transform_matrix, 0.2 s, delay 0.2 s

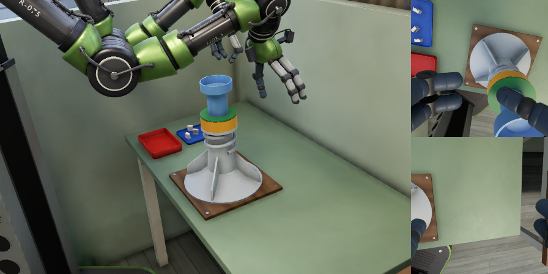R 653 -9 375, 30 -9 -95, 56 -79 25, 118, tips 0 -68 146, 12 67 146, -12 67 147. L 517 279 370, -2 4 -100, 60 -80 -5, 32, tips 0 25 130, 12 -24 131, -12 -24 131. Base. Camera 580 -921 759, -11 87 -47, 99 8 -8
right matrix: 0.774 0.558 0.300 0.653 0.605 -0.792 -0.086 -0.009 0.190 0.248 -0.950 0.375; gripper: 0.118; thumb: 0.000 -0.068 0.146; index: 0.012 0.067 0.146; middle: -0.012 0.067 0.147
left matrix: 0.798 0.603 -0.023 0.517 0.603 -0.797 0.041 0.279 0.006 -0.047 -0.999 0.370; gripper: 0.032; thumb: 0.000 0.025 0.130; index: 0.012 -0.024 0.131; middle: -0.012 -0.024 0.131
base: 0.000 0.000 0.000

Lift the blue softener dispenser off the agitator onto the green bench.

right matrix: 0.882 0.443 0.161 0.572 0.451 -0.892 -0.013 0.087 0.138 0.084 -0.987 0.396; thumb: 0.000 -0.068 0.145; middle: -0.012 0.067 0.146
left matrix: 0.583 0.812 0.006 0.486 0.812 -0.583 -0.005 0.285 -0.001 0.008 -1.000 0.381
